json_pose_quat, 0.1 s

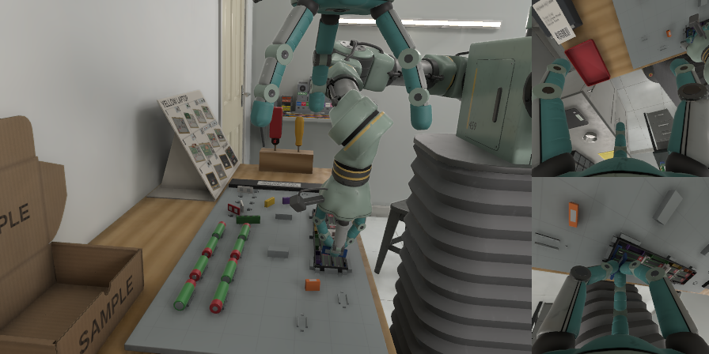R 382 146 60, 6 -30 -95, -5 -95 29, 2, tips 0 -11 146, 6 4 145, -7 4 145. L 424 424 334, 0 0 -100, 17 -99 0, 142, tips 0 82 147, 71 -41 147, -71 -41 147. Base. Camera 450 828 376, 9 -96 -27, -99 -10 3
{"right": {"position": [0.382, 0.146, 0.060], "rotation": [0.150, 0.988, -0.020, 0.035], "gripper": 0.002, "thumb": [0.000, -0.011, 0.146], "index": [0.006, 0.004, 0.145], "middle": [-0.007, 0.004, 0.145]}, "left": {"position": [0.424, 0.424, 0.334], "rotation": [0.002, -0.996, -0.084, 0.001], "gripper": 0.142, "thumb": [0.000, 0.082, 0.147], "index": [0.071, -0.041, 0.147], "middle": [-0.071, -0.041, 0.147]}, "base": [0.000, 0.000, 0.000]}

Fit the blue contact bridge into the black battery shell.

{"right": {"position": [0.382, 0.146, 0.053], "rotation": [0.146, 0.989, -0.019, 0.034], "gripper": 0.000, "thumb": [0.000, -0.002, 0.141], "index": [0.004, -0.003, 0.143], "middle": [-0.005, -0.002, 0.143]}, "left": {"position": [0.424, 0.425, 0.334]}}
